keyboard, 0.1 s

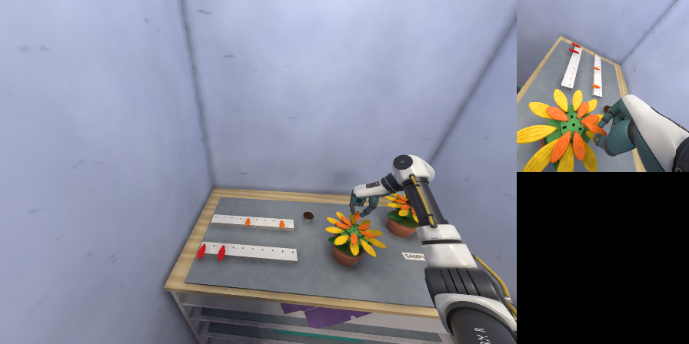R 372 470 467, -3 100 -6, -89 0 46, 4, tips 15 33 124, 16 59 125, 7 44 66, -10 41 59, -21 40 54. Base. Head -10 31. Camera 678, 0 53 85, 100 0 0

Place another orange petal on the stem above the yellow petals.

> f1 w1 q1 x4
